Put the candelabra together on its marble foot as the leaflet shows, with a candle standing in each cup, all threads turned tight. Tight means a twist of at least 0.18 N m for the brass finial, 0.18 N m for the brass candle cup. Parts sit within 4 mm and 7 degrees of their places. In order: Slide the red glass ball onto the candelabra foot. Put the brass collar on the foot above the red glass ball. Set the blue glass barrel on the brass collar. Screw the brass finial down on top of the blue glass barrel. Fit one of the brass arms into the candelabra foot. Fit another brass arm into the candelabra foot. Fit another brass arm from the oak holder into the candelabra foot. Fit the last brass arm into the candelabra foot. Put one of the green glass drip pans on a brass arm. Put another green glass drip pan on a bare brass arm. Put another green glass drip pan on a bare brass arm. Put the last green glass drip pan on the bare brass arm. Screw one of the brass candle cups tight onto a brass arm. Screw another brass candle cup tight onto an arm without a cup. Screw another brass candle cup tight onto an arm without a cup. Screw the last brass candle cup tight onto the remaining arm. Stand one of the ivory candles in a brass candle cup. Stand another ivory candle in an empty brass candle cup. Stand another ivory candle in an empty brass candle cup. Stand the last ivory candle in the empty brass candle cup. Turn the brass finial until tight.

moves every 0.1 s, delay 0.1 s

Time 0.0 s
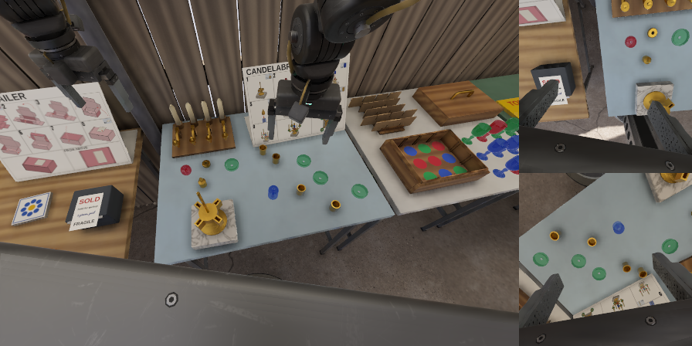C557 R523593335500600500401500512110e562485299 L409586353500600500599500488110e378501302

hold
B495500500
B481500500
B466500500
B457500500
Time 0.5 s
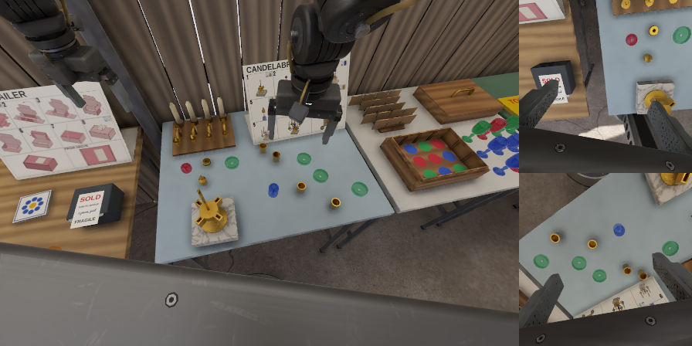C557 R522594334500600499401500512110e562485296 L409587352500600499599500488110e377501299

B458500501
B469500501
B486500502
B498500507
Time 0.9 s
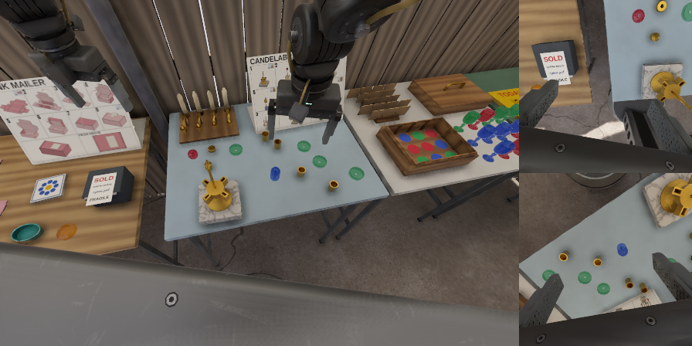C556 R523593335500600501401500512110e562485302 L409585354500600501599500488110e378501305

B502500517
B501500529
L498498495 B501500541
L497497493 B500500551
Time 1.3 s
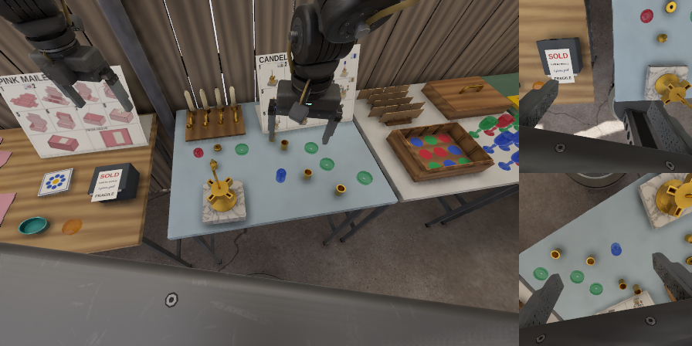C557 R522594334500600500401500512110e562485298 L409587353500600500599500488110e377501301

R497499498 L497499497 B499500559
L499501501 B499500567
B500500574
B501500579
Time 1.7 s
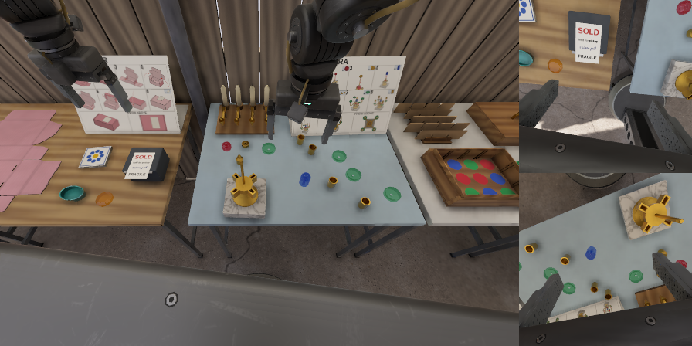C557 R522594335500600500401500512110e561485298 L408587353500600500599500488110e377501301

B500500583
B500500586
R499499499 L499500499 B500500585
B500500584
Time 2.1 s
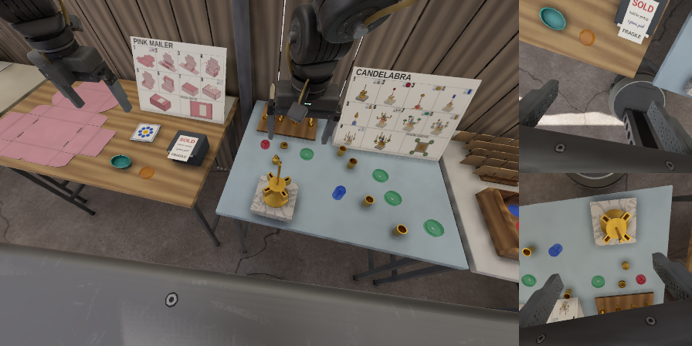C557 R522593335500600500401500512110e562485299 L409586353500600500599500488110e377501301

B500500579
B500500576
L501499499 B500500570
R501500499 B500500563
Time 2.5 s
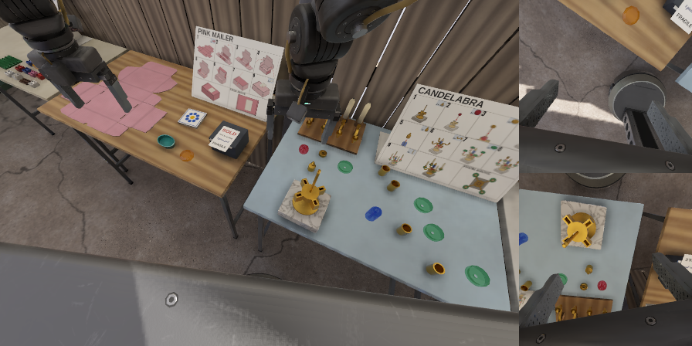C557 R522593335500600500401500512110e562485299 L408587353500600500599500488110e377501301

B500500554
R502500500 L502499500 B500500544
L502499501 B500500532
R502500500 B500500522
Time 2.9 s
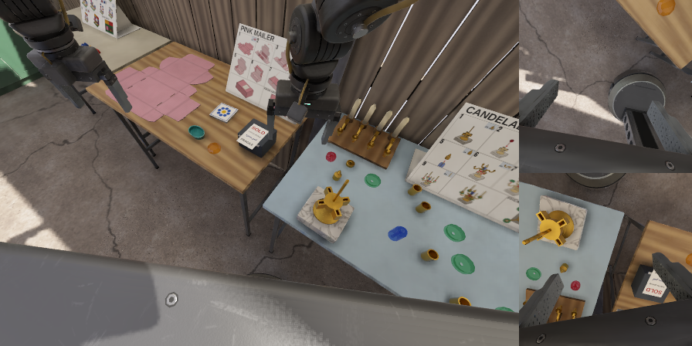C557 R522593335500600500401500512110e562485299 L409586353500600500599500488110e378501301

R502500500 L502500501 B500500511
R502500500 L502500501
hold
hold
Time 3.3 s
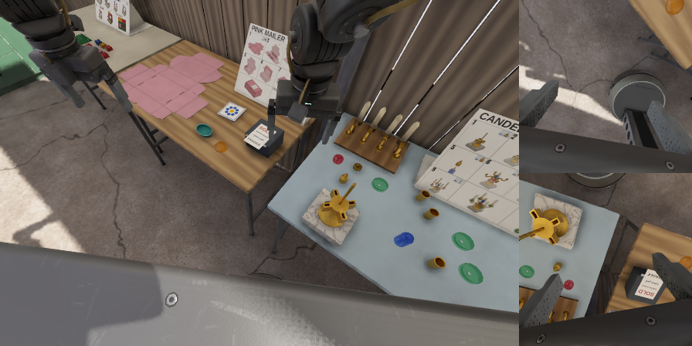C557 R522593335500600500401500512110e562485299 L409586353500600500599500488110e378501302

hold
hold
R507508505498507500460
R516518511497515501460e517519519
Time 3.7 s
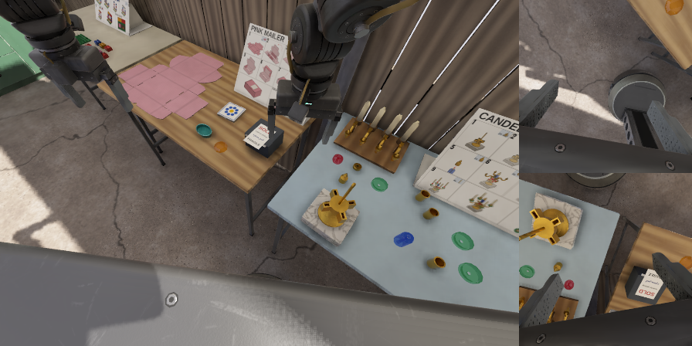C557 R523594335500600499401500514110e563485300 L409586353500600500599500488110e378501302

R528531518494525502460e533535531
R534539523493532503460e546548536
R538544526492536504461e553559535
R538544527493537504500e552559527
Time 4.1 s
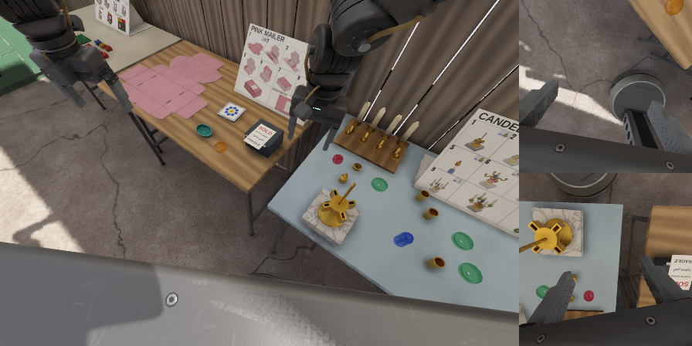C557 R534608343495599491414500550065e578502312 L409587353500600500599500488110e378501301

R537543526494537505500e550559519
R536543527495537506500e547557513
R536543527495537507500e547558507
R537544529496537507500e543556502
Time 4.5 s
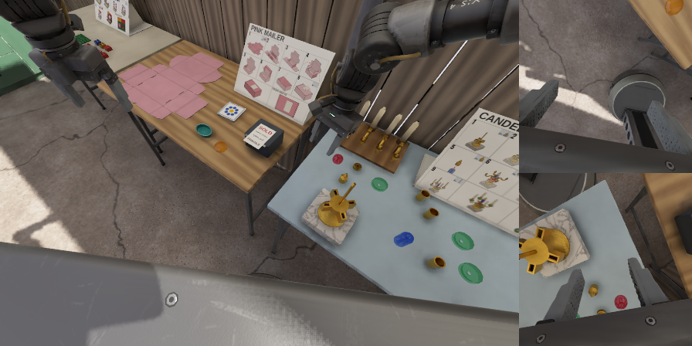C557 R548624354482598489447500585055e596524318 L409586353500600500599500488110e378501302

R537544529497537508500
R536543530498536508500
R536543530500536509500
R536542530501536508500
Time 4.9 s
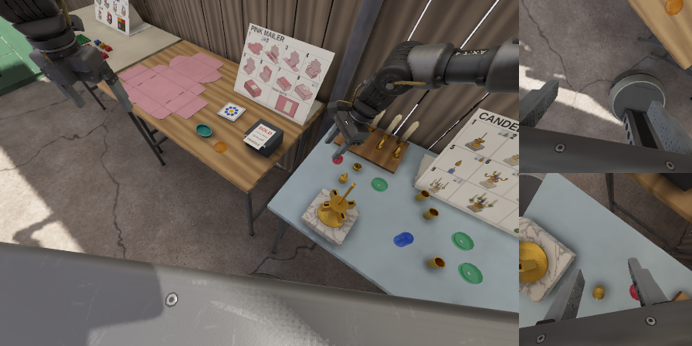C557 R562641365468595497493501600055e609544316 L409587353500600500599500488110e378501301

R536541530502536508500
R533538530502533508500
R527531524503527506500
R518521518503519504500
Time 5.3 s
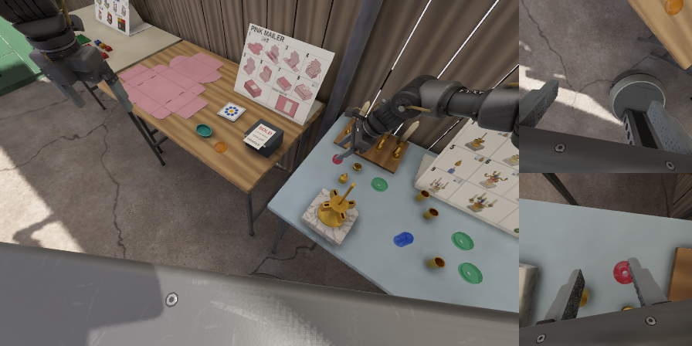C557 R575656375461591514536501593055e616560312 L409586353500600500599500488110e377501301

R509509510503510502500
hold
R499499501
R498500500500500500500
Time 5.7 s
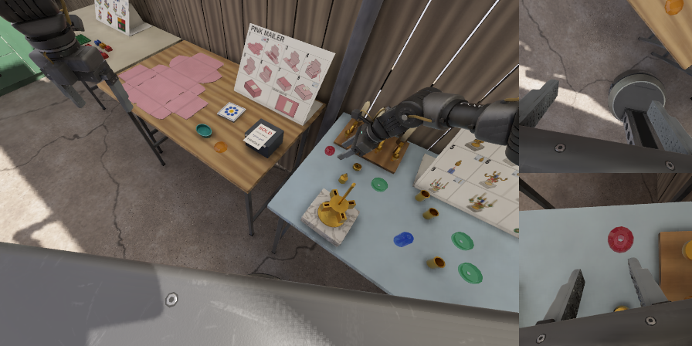C557 R578659378461590520545500589055e618563311 L409587353500600500599500488110e378501302

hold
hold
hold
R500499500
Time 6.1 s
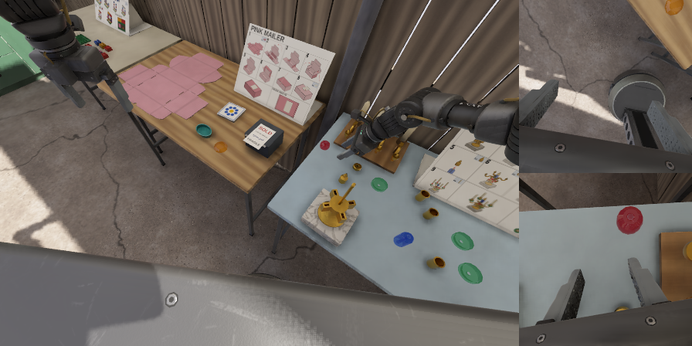C557 R578659378461590519545500589055e618564311 L409587353500600500599500488110e378501302

hold
hold
R496500507500506500500
R491500516500512500500
R485500526500521500500
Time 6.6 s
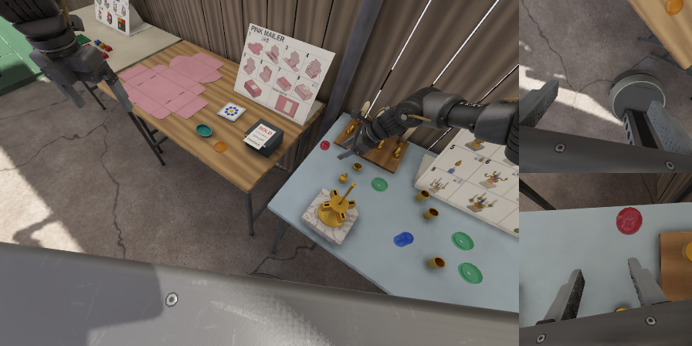C557 R577659380462590521549500587055e616564312 L409586353500600500599500488110e377501302

R483500531500526500500
R484499528500524500500
R489500520500517500500
R496500511501509500500
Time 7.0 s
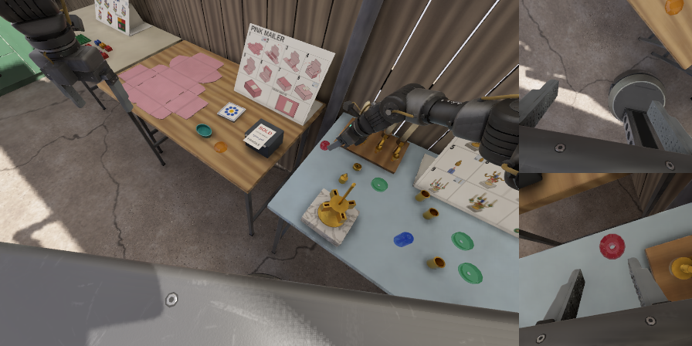C557 R571659390470590531572500569055e609567315 L409587353500600500599500488110e378501301

hold
hold
hold
hold
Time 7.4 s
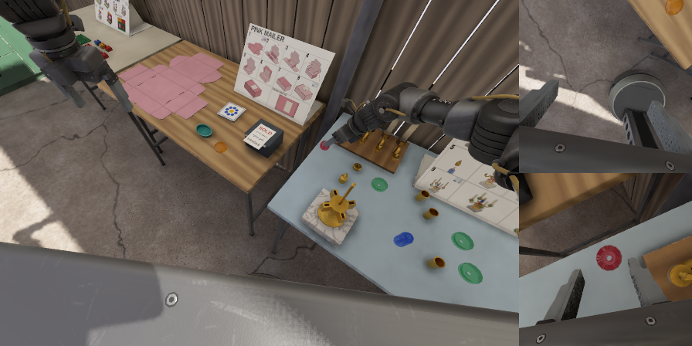C557 R570659392471590533576500566055e608568316 L409586353500600500599500488110e377501302

R497499505500504500500
R494499510500508500500
R492500513500510500500
R493500511500509500500
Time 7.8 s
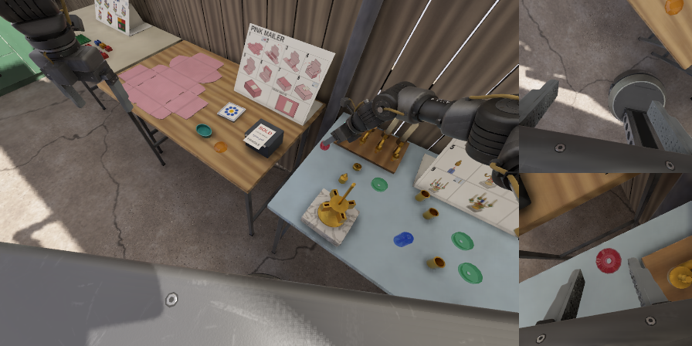C557 R569658394473590535580500561055e605569317 L409586353500600500599500488110e378501302

hold
hold
R501500500
hold
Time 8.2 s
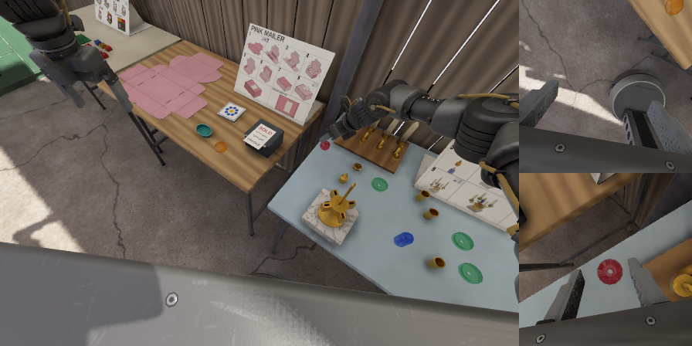C557 R568658396475590536583500555055e604569318 L409587353500600500599500488110e378501302

hold
R500511500
R500523500
R500531499
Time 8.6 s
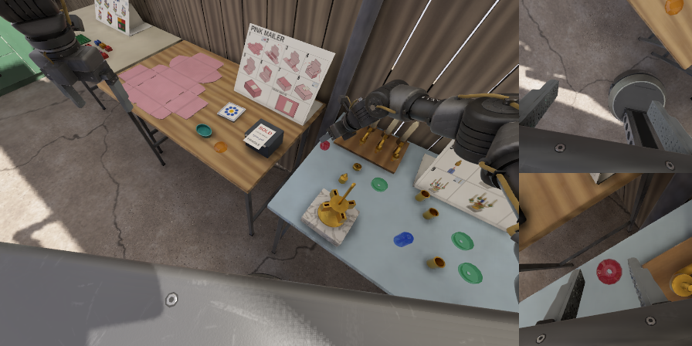C557 R568661396475590536583500555055e602572318 L409587353500600500599500488110e378501302

R501529500
R500523500
R501516500500500499460
R500507501500501499460
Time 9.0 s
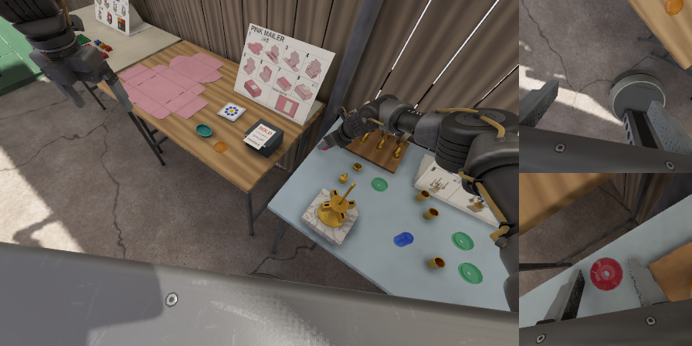C557 R568671396475590536583500556055e598578318 L409587353500600500599500488110e378501301

R500503499500501500460
R500501499500500500460
R500500500500500500490
R500500500500500500490
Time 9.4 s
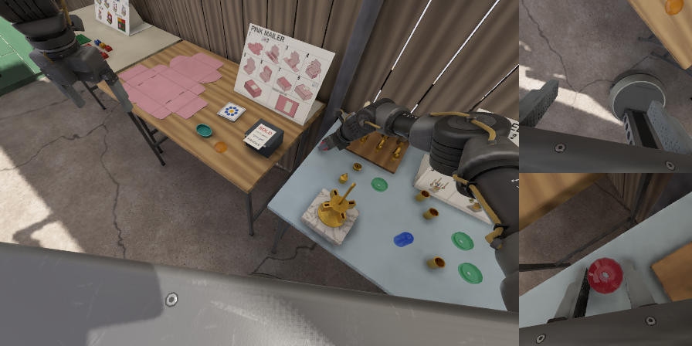C557 R568672396476590536583500555039e597579318 L409587353500600500599500488110e378501302

R500500500500500500490
hold
hold
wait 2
R500491490500497500500
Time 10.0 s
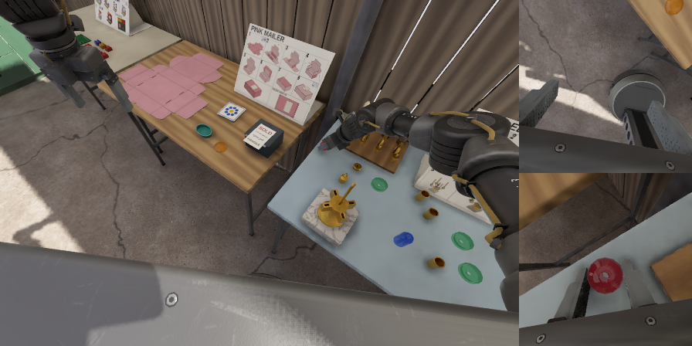C557 R568672396476590536583500555039e597579318 L409587353500600500599500488110e378501302

R500480478500494500500
R501465464500490500500
R500456454500487501500
R500451448500485501500
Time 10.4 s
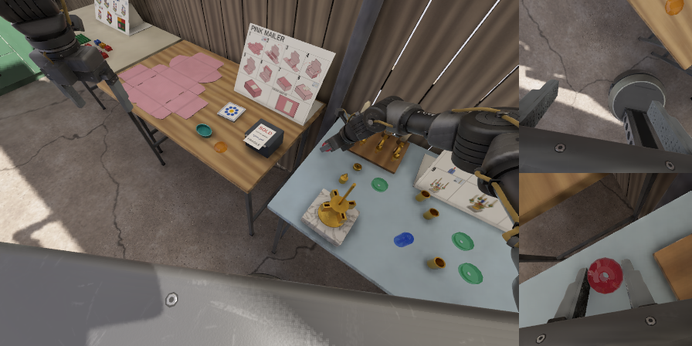C557 R568664387474590534578499562039e613569313 L409587353500600500599500488110e378501301

R500451447499484501500
R500451447499484500500e538461476
R500451447499484500500
R500451447499485500500
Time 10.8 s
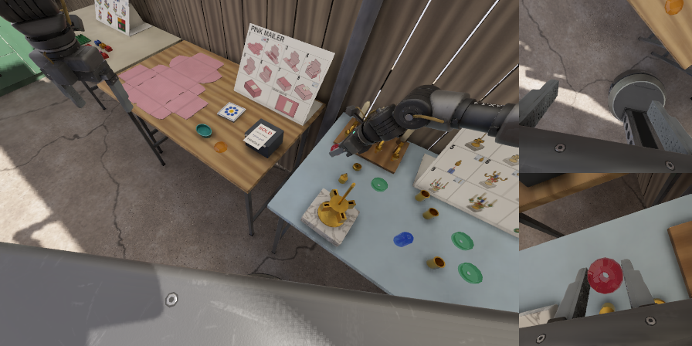C557 R568645367467590529564499577039e629555303 L409586353500600500599500488110e378501301

R500450446499484500500
R500450446499484500500
R500450446499484500500
R500452447499485500500
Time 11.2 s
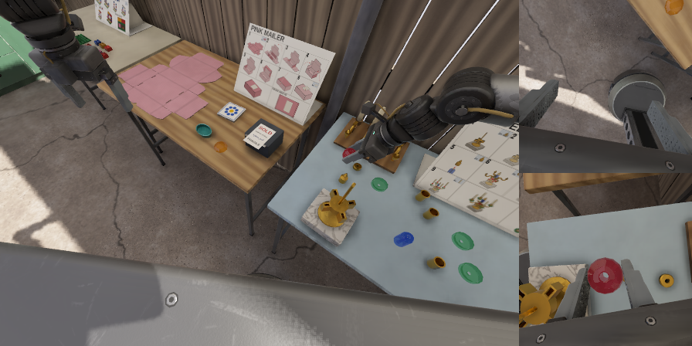C557 R568627347462590521548499588039e639543292 L409586353500600500599500488110e378501302

R500453446499485500500e519472468
R500456446499485500500e517473468
R501461447499486500500
R501477457499488500500
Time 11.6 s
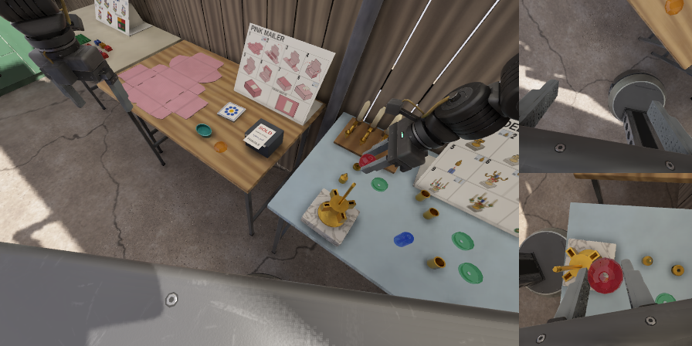C557 R568610327459590514530499595039e646534279 L409586353500600500599500488110e378501302

R500492469499491501500
R500501484
R500501494500498500500
hold
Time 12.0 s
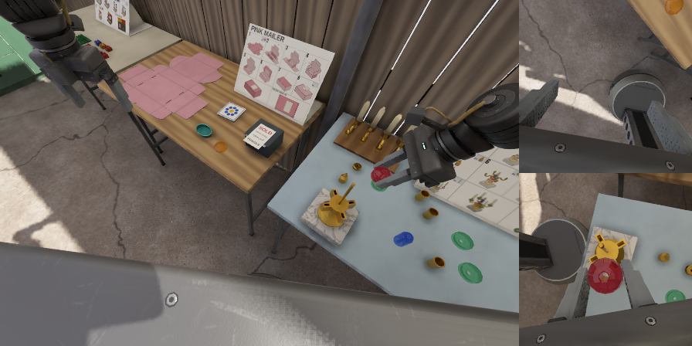C557 R569606316457590509520500598039e648534275 L409586353500600500599500488110e378501302

hold
hold
R490502502
R480505504
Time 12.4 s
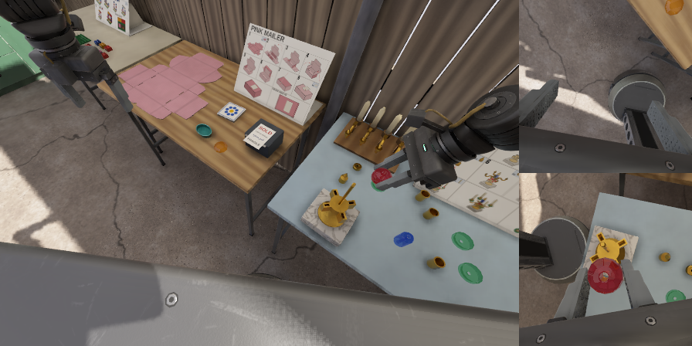C557 R569606316458590509520500598039e648534276 L409586353500600500599500488110e378501302

R474510506
R476512506
R483513503
R490512501
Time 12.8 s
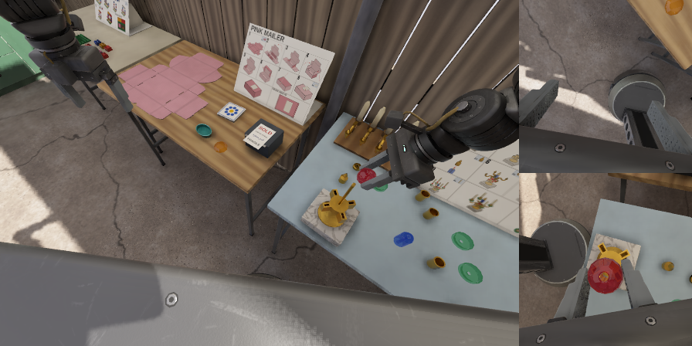C557 R560610318458590509520500598039e643535285 L409587353500600500599500488110e378501301

R497512500e496504506
R500510500
R501506500
hold
